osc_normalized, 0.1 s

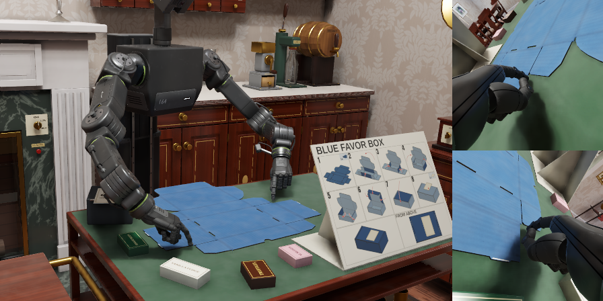R 581 -463 10, 6 7 -100, 67 74 9, 0, tips 28 66 79, 24 92 102, 5 34 53, -8 31 49, -19 32 46. L 535 55 9, 5 -7 -100, -61 79 -8, 0, tips 27 -66 79, 24 -92 102, 4 -34 54, -8 -32 49, -18 -32 46. Base. Camera 1396 -1247 556, -62 75 -26, 76 65 4

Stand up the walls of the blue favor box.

[0.000, 0.001, -0.003, -0.004, -0.004, 0.000, 1.00, 0.000, 0.000, 0.000, 0.000, 0.000, 0.000, 0.000, 0.000, 0.000, 0.000, 0.000, 0.000, 0.000, 0.000, 0.000, -0.001, 0.001, -0.003, 0.000, 0.000, 0.000, 1.00, 0.000, 0.000, 0.000, 0.000, 0.000, 0.000, 0.000, 0.000, 0.000, 0.000, 0.000, 0.000, 0.000, 0.000, 0.000, 0.000, 0.000, 0.000]
